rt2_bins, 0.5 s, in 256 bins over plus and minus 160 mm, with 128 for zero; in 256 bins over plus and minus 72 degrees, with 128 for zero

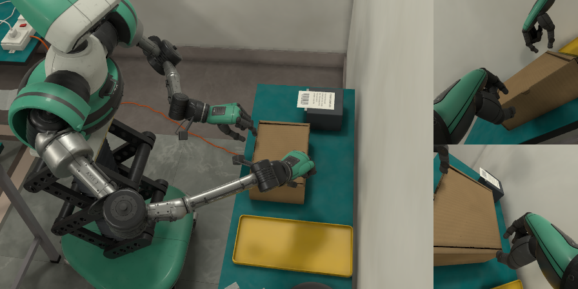R 650 -107 111, 21 17 -96, 44 87 25, 17, tips 15 25 124, 15 70 125, 7 44 74, -10 40 66, -21 39 59. L 491 39 102, 59 4 -81, -81 -1 -59, 17, tips 15 -24 124, 15 -69 125, 6 -44 74, -10 -40 66, -22 -39 60. Base. Camera 682 -970 1236, -18 64 -75, 98 17 -9

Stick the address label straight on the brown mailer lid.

0 121 137 137 106 120 159 210 128 128 128 128 128 128 128 128 128 128 128 128 128 128 128 141 196 121 132 107 132 209 128 128 128 128 128 128 128 128 128 128 128 128 128 128 128 128 128 128
